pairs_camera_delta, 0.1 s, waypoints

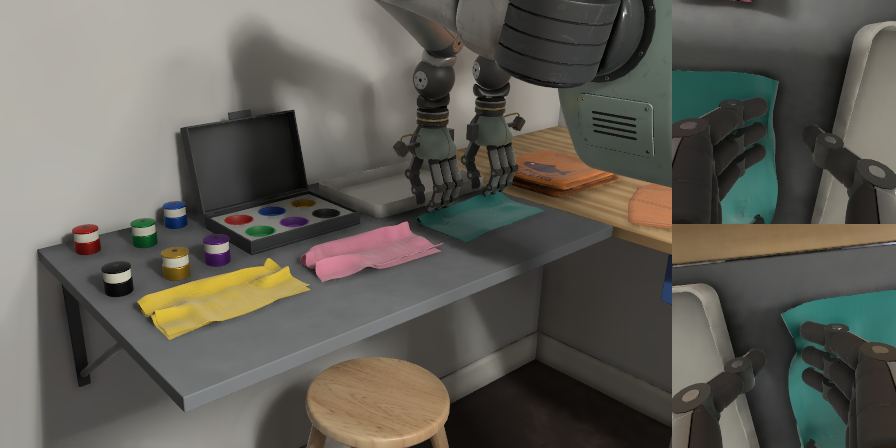R 308 -84 1455, 1 94 35, 60 28 -75, 29, tips 0 -24 145, 23 22 146, 0 23 147, -23 22 147. L 182 -49 1365, 1 93 36, -60 -28 75, 29, tips 0 24 145, 23 -22 146, 0 -23 146, -23 -22 146. Base. Camera 479, -1 -94 -35

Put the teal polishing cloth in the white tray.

R: position x=+0 y=-5 z=-1 rotation rx=+0.3 ry=+0.2 rz=+0.4 grip=+1 thumb thumb_x=+0 thumb_y=+0 thumb_z=+0 index index_x=+0 index_y=+0 index_z=+0 middle middle_x=+0 middle_y=+0 middle_z=+0 ring ring_x=+0 ring_y=+1 ring_z=+0 | L: position x=-1 y=-5 z=-1 rotation rx=-0.7 ry=+0.0 rz=-0.6 grip=+1 thumb thumb_x=+0 thumb_y=+0 thumb_z=+0 index index_x=+0 index_y=+0 index_z=+0 middle middle_x=+0 middle_y=+0 middle_z=+0 ring ring_x=+0 ring_y=+0 ring_z=+0 | base forward=+0 left=+0 turn_left=+0.0
